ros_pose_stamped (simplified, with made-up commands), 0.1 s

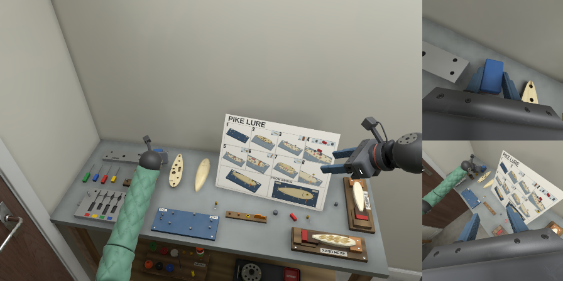R 588 60 1244, 38 66 -64, 87 -50 0, 60. L 871 698 879, 76 21 -62, 27 -96 0, 40. Base. Camera -59 242 1879, 72 16 -68, 20 -98 -3
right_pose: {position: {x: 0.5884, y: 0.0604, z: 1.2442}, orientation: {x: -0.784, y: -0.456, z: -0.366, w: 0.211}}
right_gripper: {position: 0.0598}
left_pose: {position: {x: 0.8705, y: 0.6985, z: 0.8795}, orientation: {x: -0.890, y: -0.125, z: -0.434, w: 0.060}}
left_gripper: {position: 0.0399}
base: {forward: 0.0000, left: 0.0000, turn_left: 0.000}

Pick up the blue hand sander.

right_pose: {position: {x: 0.5885, y: 0.0605, z: 1.2441}, orientation: {x: -0.784, y: -0.456, z: -0.365, w: 0.211}}
left_pose: {position: {x: 0.8705, y: 0.6986, z: 0.8817}, orientation: {x: -0.890, y: -0.125, z: -0.433, w: 0.060}}
left_gripper: {position: 0.0301}
